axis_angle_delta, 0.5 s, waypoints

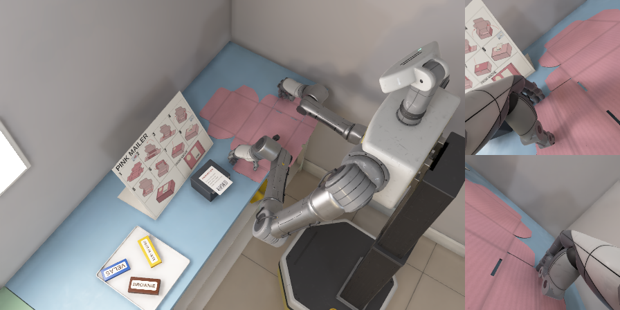R 624 -342 793, 37 -13 -92, 92 -6 38, 0, tips 22 48 87, 19 50 134, 7 47 80, -11 43 71. L 539 51 799, -7 -1 -100, -99 -11 7, 75, tips 11 -5 134, 25 -97 135, 6 -97 136, -11 -98 131. Base. Camera -19 916 2527, 31 -42 -85, -80 -60 1

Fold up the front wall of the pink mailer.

right position: -5.2 1.1 -0.2; rotation: -0.01 0.16 -0.99 2.7; thumb: 0.0 0.0 0.0; index: -0.1 -0.1 0.0; middle: 0.0 0.0 0.1; ring: 0.0 0.0 0.0
left position: -3.3 1.8 -0.2; rotation: -0.02 0.21 -0.98 2.8; gripper: 7.4; thumb: 0.0 0.0 0.0; index: 0.0 0.0 0.0; middle: 0.0 0.1 0.1; ring: 0.0 0.0 0.0
base: 0.0 0.0 0.0
